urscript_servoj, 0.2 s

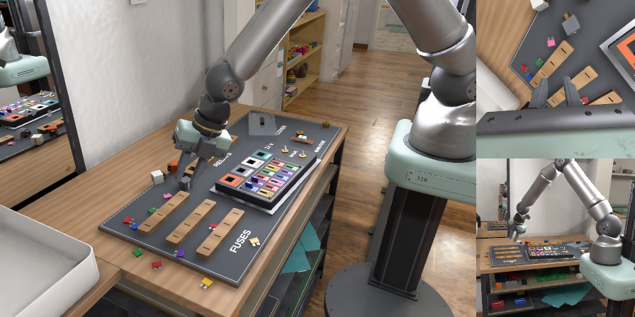R joints 54 38 4 103 -12 17 -87, 412 -478 99, 22 -32 -92, -67 63 -38, 26. Torso joints 481. Base. Camera 948 -71 521, -77 -41 -49, -47 88 0
servoj([0.9492, 0.6584, 0.0625, 1.7967, -0.2013, 0.2979, -1.5261])
rq_move(195)
set_torso([0.481])
set_base([0.000, 0.000, 0.0000])

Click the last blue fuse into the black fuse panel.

servoj([0.8538, 0.7243, -0.0036, 1.6633, -0.2877, 0.3833, -1.5464])
set_base([0.000, 0.000, 0.0001])
